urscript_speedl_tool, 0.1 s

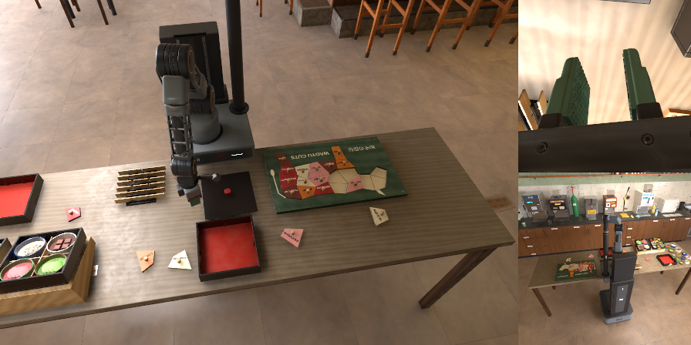R -252 1058 750, 1 100 1, 44 0 -90, 32. Base. Camera 1148, 0 77 64, 100 0 0

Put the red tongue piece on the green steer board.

speedl(in_tool([-0.291, -0.081, 0.005, 0.03, 0.02, 0.33]), a=5)
rq_move(167)
set_base([0.000, 0.000, 0.00])
